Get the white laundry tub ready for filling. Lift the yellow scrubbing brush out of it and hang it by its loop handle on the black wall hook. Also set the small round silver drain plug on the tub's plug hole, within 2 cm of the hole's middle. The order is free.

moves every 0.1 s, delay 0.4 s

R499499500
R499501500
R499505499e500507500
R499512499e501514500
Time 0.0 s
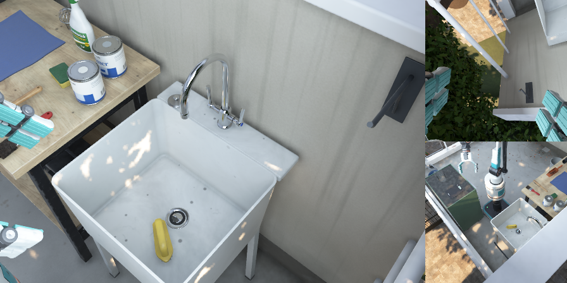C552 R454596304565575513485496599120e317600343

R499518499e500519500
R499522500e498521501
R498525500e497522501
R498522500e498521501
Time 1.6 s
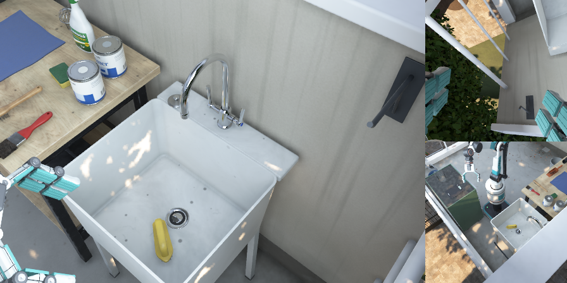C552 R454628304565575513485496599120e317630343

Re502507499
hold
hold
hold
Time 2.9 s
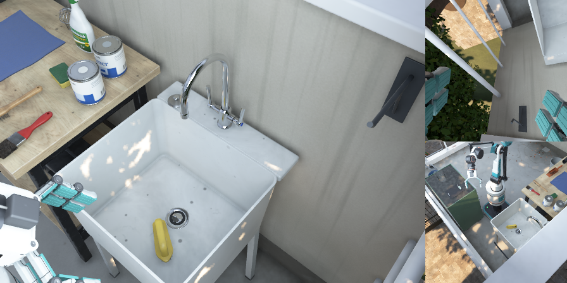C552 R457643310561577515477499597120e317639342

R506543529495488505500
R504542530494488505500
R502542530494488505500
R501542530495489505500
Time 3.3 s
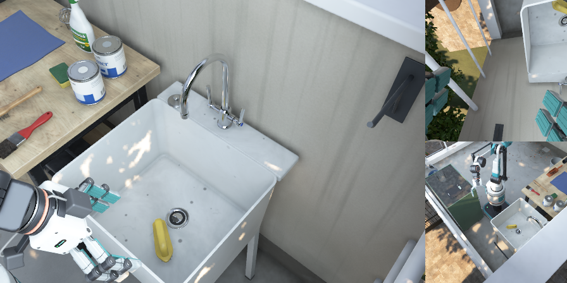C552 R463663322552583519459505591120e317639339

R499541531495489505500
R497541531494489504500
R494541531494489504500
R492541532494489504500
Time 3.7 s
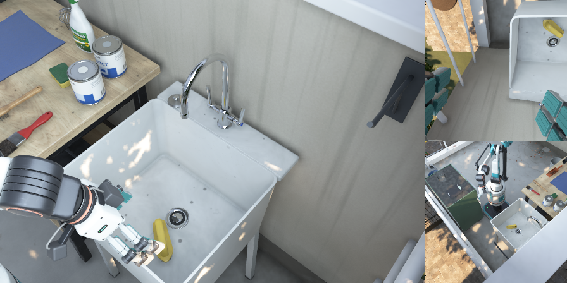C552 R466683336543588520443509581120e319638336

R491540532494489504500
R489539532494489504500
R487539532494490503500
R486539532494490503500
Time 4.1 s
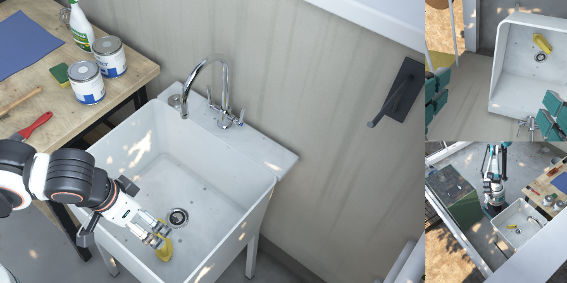C552 R465702350534593518429512570120e323638334

R484538532494490503500
R483537533495491503500
R483537533495491503500
R484537532494490503500
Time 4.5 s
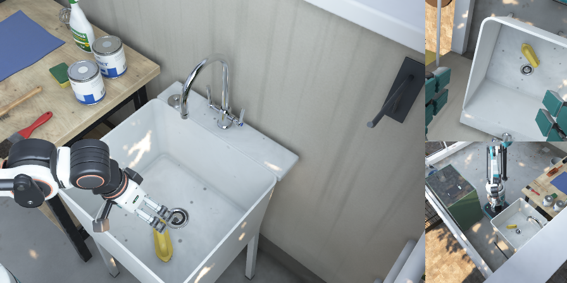C552 R461721365527596513418515556120e328637333

R484538531494490503500
R485539531494491503500
R487541530494491503500
R489541529494490504500
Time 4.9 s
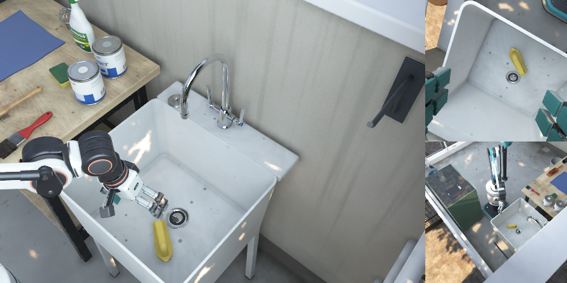C552 R454738380521597507411517542120e335637335

R491542528494490504500
R493544527494490504500
R495545525495490504500
R498546523495490503500
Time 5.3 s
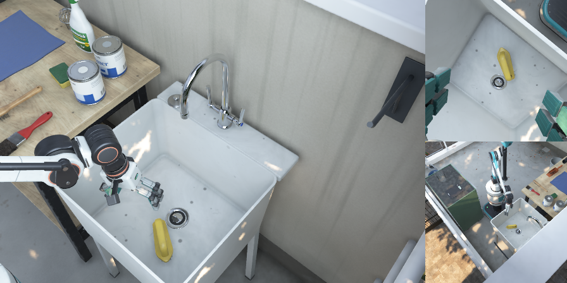C552 R447757394517599499405517526120e347638342

R500546521494490503500
R502547520494490504500
R504548519494491504500
R506548517494491504500
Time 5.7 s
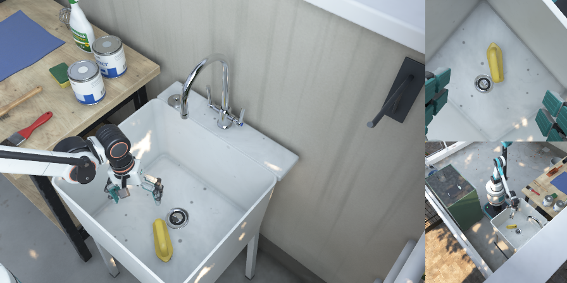C552 R444777406513599492401513510120e364644357

R508547515495491504500
R509545512495491503500
R509540509496493503500
R508532507497494502500
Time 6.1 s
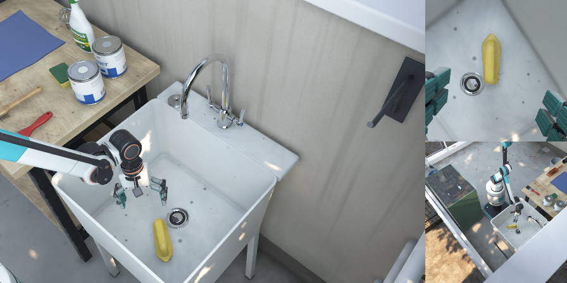C552 R445799415510598484401509493120e380656374

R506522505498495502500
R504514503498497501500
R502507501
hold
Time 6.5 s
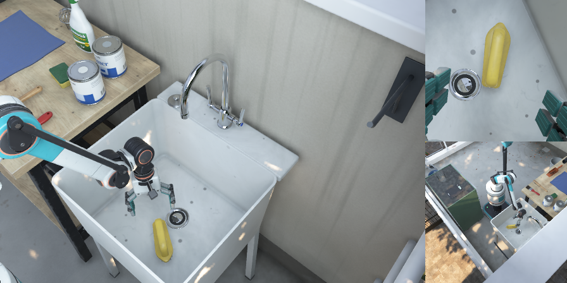C552 R450822421507597477402502479120e394676389

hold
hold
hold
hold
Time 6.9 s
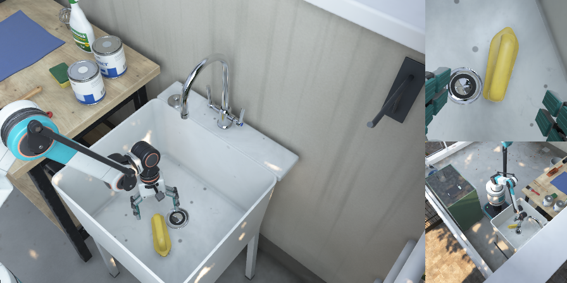C552 R451828423507596475403500475120e396680392

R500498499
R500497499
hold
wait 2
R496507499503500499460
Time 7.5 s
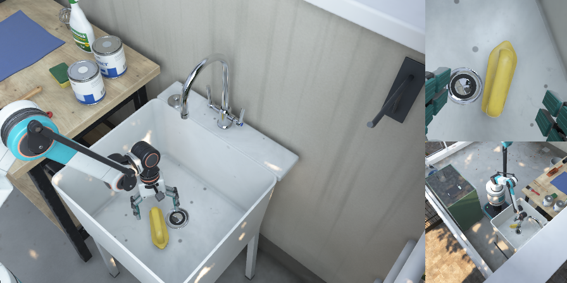C552 R451828423507597475403500475120e396680392

R493516499505499498460
R494520499504499498460
R495520498503500498500
R498516498502500499460
R500511498501500500476
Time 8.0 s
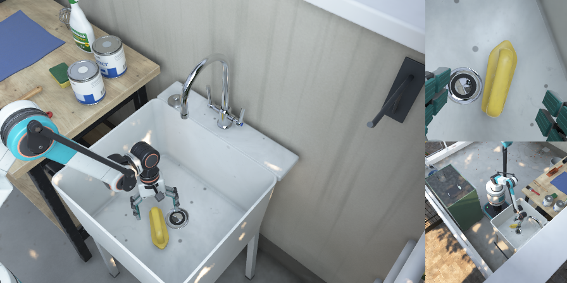C552 R450830422508597477403502475120e397681392

R500505498
hold
hold
R500498500500500500460
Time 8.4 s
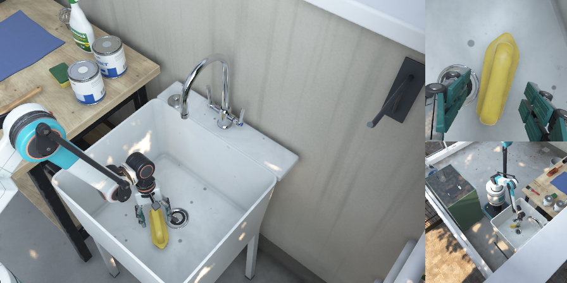C552 R449838422510598481403505474079e399685394

R500499500500500500460
R500499499500500500460
R500499499500500500469
hold
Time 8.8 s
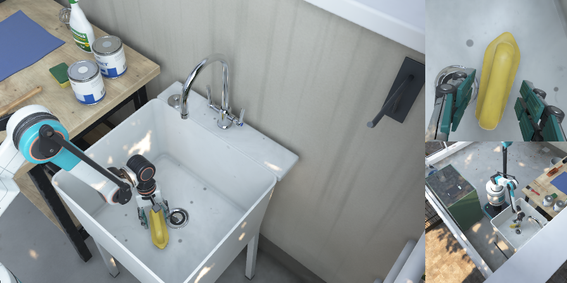C552 R449839422510598481403505475066e400687394

hold
R499486500
R500472499
R500459496499500499500
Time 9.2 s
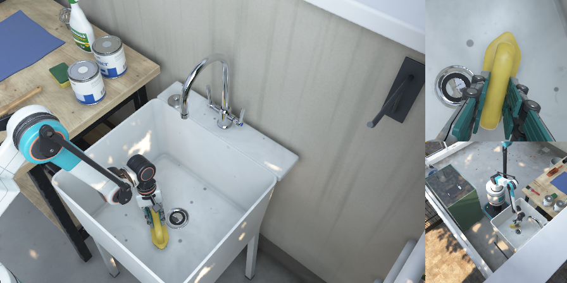C552 R449839422510598481403505475025e400687394

R501451493498499498500
R502448490496498497500
R504447486494497496500
R505446485494497495500
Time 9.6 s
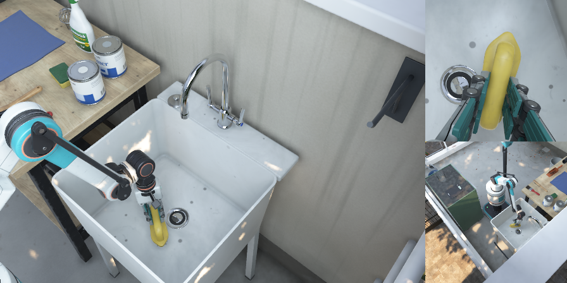C552 R449832421510598481403505475025e398682392

R505446484494497495500
R506446483493497495500
R507447483492497494500
R510447484492497494500
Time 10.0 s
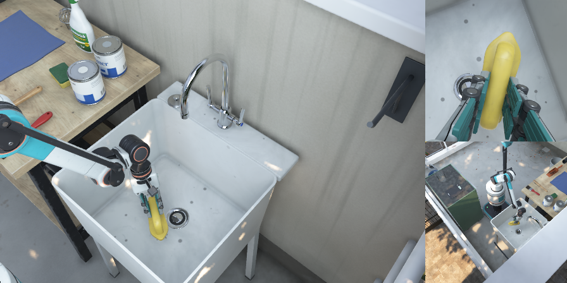C552 R451809417515596475405508471025e388667384

R513447484492497494500
R517449483491496493500
R520450483490496493500
R524451484490496493500
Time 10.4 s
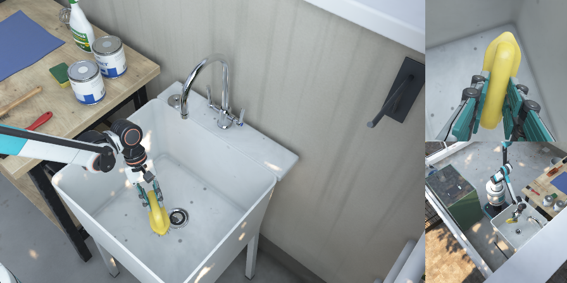C552 R454785410524591466407512466025e376654373

R528453485489495492500
R532455485489495492500
R534456485489496492500
R536458485489495491500
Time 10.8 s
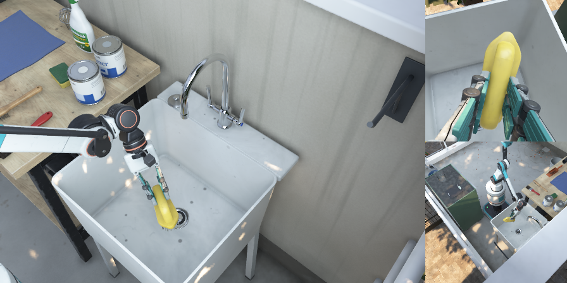C552 R462763403534584457410515459025e368647365

R538459485488495491500
R538460485488495491500
R538460486488495491500
R538460486488495491500
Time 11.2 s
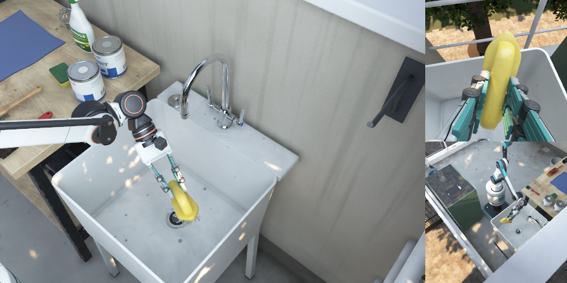C552 R476744397545572447415517450025e366646362

R539460486488495491500
R539460486488495491500
R538460486489495491500
R538460487489494491500
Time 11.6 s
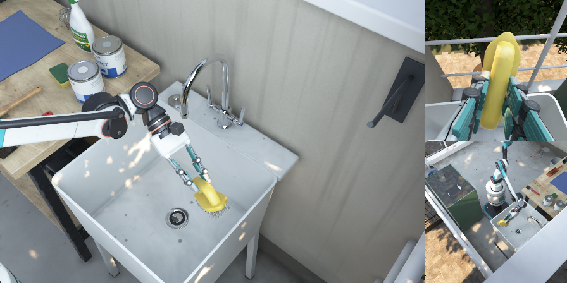C552 R495725390559553439422518440025e369647361

R538459487488494491500
R537459487488495491500
R537460486488495491500
R538460486488495491500
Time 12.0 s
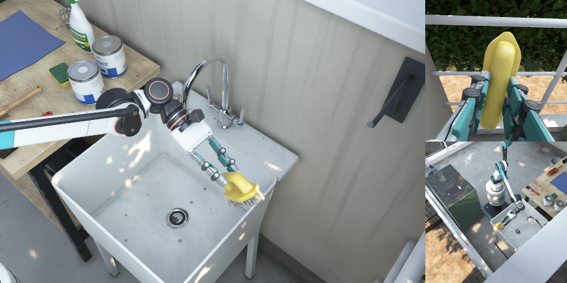C552 R510710385568538437428517433025e372648361

R538460487488495491500
R537460487488494492500
R537459487488494492500
R536460487489495491500
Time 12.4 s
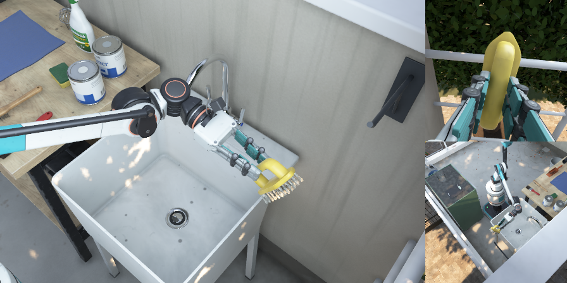C552 R529691378577515438436512424025e379650360

R535462488489495491500
R530467489490495492500
R524472491492496494500
R517479494494497495500
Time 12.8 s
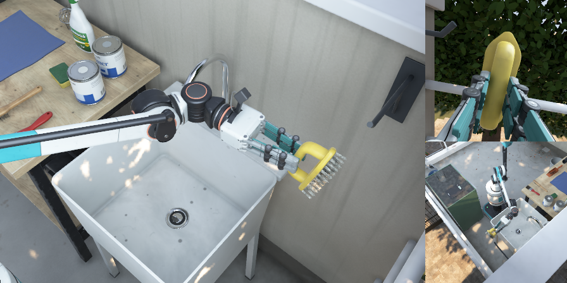C552 R544675373582498442442507419025e384653359

R511485496495498496500
R505492498
hold
hold
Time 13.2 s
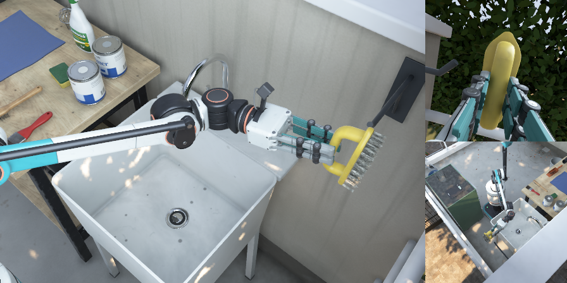C552 R558662369584482449448501415025e392657357

hold
hold
R498497500
R497497500
R496496500
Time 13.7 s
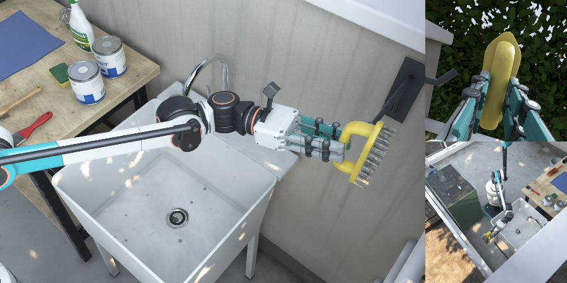C552 R559660368584480450449500414025e393658357

hold
hold
hold
R504504507
R509510513
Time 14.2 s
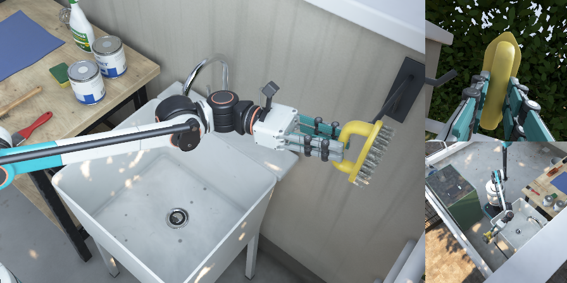C552 R559660368584480450449500414025e393658357

R513511518
R514509519
R513505518
R513502518
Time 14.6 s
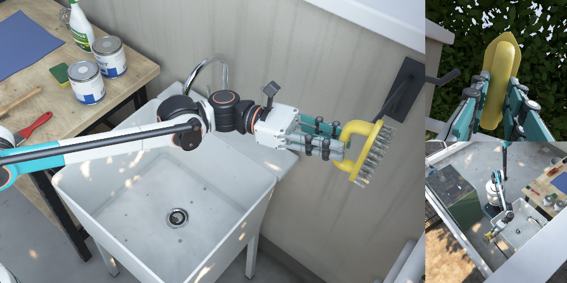C552 R561662371584480450449500414025e395660359

R513501518
R513502519500500500500
R512504518501500502500
R510507516502500504500
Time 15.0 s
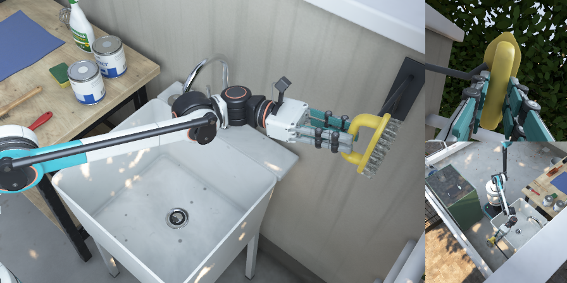C552 R567666379584480450448500414025e401666363

R508509515503499505500
R507511515504499505500
R505509512503500504500
R503506509502500503500
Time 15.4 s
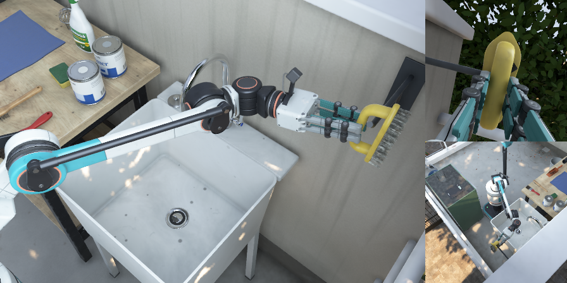C552 R574668387584483449448500414025e408676368

R501502504
hold
R498498499
hold
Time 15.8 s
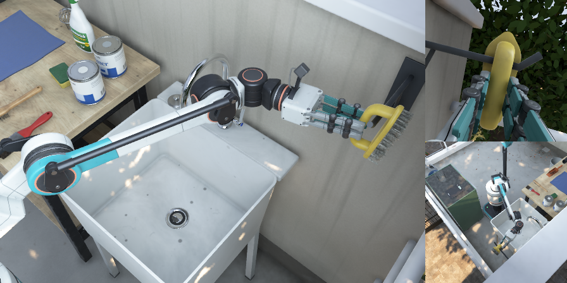C552 R577673393585492449449500414025e413684372

hold
hold
R498498500501500500537
hold
hold
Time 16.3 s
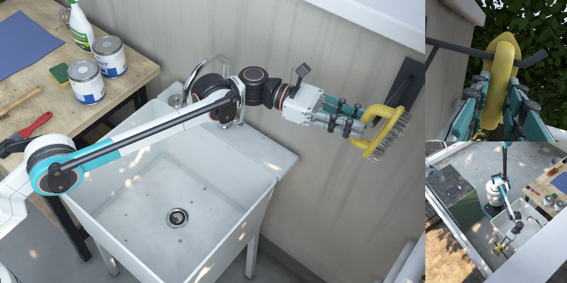C552 R578674394586493449449500414025e414686373

hold
hold
hold
hold
hold
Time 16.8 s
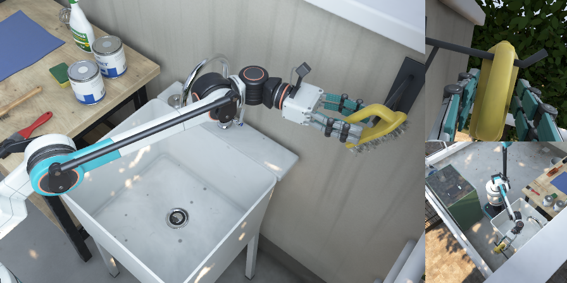C552 R578674394586493449449501414063e414686373

hold
hold
R498498499
hold
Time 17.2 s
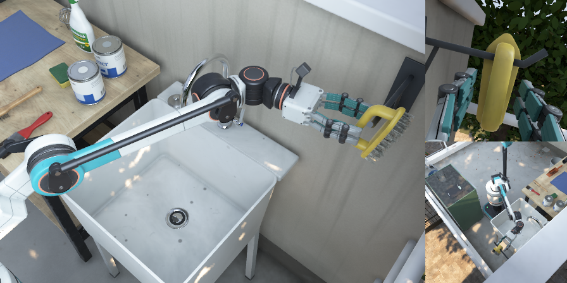C552 R578674394586493449449501414062e414686373

hold
hold
R488497506
R476496513
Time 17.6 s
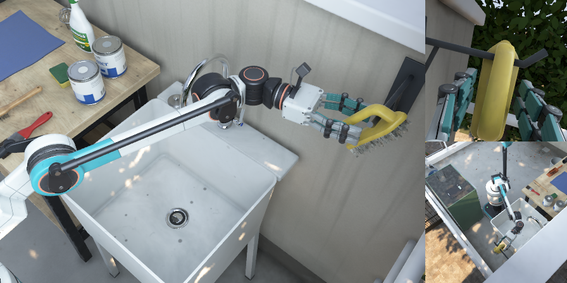C552 R578674394586493449449501414062e414686373

R463495518500499502500
R455496518500497504500
R450499514500494507500
R448502510500491511500
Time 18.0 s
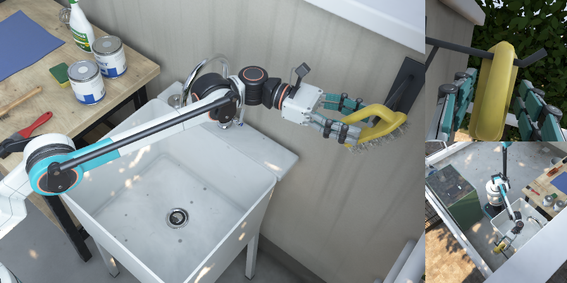C552 R576674394586493449449501414062e412684373

R447504508500490513500
R447504508501489514500
R448504507501489514500
R447504507500489514500
